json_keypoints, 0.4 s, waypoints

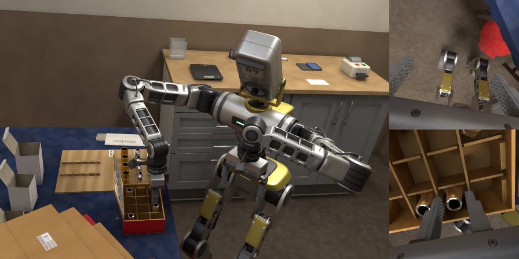R 399 -165 63, 0 0 -100, -68 -73 0, 32. L 376 148 263, 0 0 -100, 0 -100 0, 110. Base. Camera 1248 521 995, -72 -47 -50, -59 80 11
{"right": {"points": [398.4, -164.9, 182.6, 416.4, -145.6, 62.6, 380.9, -183.5, 62.5]}, "left": {"points": [375.8, 147.6, 382.9, 376.0, 82.5, 262.9, 375.8, 212.5, 262.8]}, "base": [0.0, 0.0, 0.000]}

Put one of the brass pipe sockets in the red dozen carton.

{"right": {"points": [396.9, -176.8, 216.0, 411.6, -160.8, 96.0, 381.3, -192.5, 96.0]}, "left": {"points": [375.8, 147.6, 382.9, 376.0, 82.6, 262.9, 375.8, 212.6, 262.8]}, "base": [-0.7, 0.0, 0.000]}
